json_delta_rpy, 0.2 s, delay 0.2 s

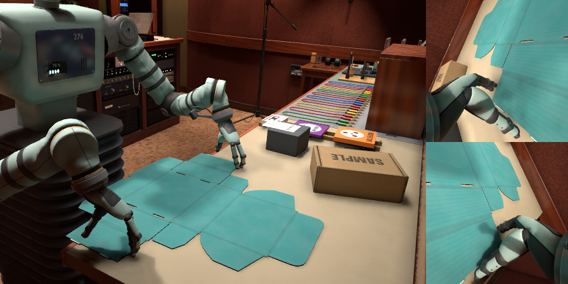R 471 -252 841, -14 -17 -98, 93 32 -19, 81, tips 13 -10 103, 18 88 105, 3 91 105. L 476 237 840, -12 20 -97, -92 34 18, 81, tips 13 10 103, 18 -89 104, 3 -90 105. Base. Camera 910 -662 1278, -44 82 -36, 87 49 4

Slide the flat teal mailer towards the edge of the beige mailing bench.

{"right": {"position": {"x": -0.6, "y": -0.2, "z": 0.0}}, "left": {"middle": {"middle_x": 0.6, "middle_y": 1.0, "middle_z": -0.5}}}
